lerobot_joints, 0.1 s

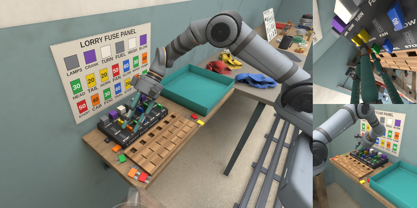R joints 23 -33 56 77 38 64 -46, 647 211 62, -1 68 -73, 1 -73 -68, 42. Torso joints 727. Base. Camera 265 519 542, 50 -62 -61, -76 -65 3
{"j1.pos": 23.4, "j2.pos": -32.7, "j3.pos": 56.2, "j4.pos": 77.5, "j5.pos": 38.3, "j6.pos": 63.7, "j7.pos": -45.9, "grip.pos": 33, "t1.pos": 726.5, "forward.pos": 0.0, "left.pos": 0.0, "turn_left.pos": 0.0}

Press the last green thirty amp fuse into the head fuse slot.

{"j1.pos": 23.3, "j2.pos": -32.7, "j3.pos": 56.3, "j4.pos": 77.4, "j5.pos": 38.2, "j6.pos": 63.8, "j7.pos": -45.9, "grip.pos": 38, "t1.pos": 726.5, "forward.pos": 0.0, "left.pos": -0.1, "turn_left.pos": 0.0}
